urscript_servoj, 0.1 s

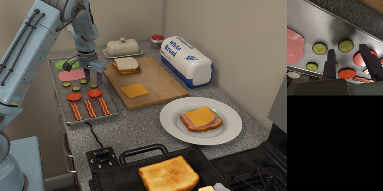R joints -20 38 39 103 -46 57 19, 403 369 46, 0 1 -100, 63 -78 -1, 43. Torso joints 525. Base. Camera 226 -695 626, 30 80 -52, 94 -35 1
servoj([-0.3499, 0.6634, 0.6805, 1.8052, -0.7981, 1.0013, 0.3314])
rq_move(102)
set_torso([0.525])
set_base([0.000, 0.000, 0.0000])

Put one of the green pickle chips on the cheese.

servoj([-0.3502, 0.6645, 0.6797, 1.8064, -0.7984, 0.9984, 0.3330])
